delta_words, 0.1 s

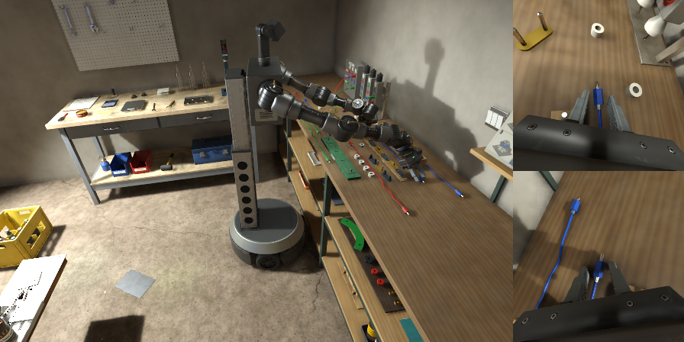R 744 917 1219, 43 76 -48, -82 11 -56, 37. L 650 918 1808, 14 76 63, 99 -10 -11, 33. Base. Camera 1797, -4 56 83, 100 7 0

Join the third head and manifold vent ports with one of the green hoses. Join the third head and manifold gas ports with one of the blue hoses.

R right 1 down 2 tipaway 0 L right 1 down 3 tipaway 0 B500500500
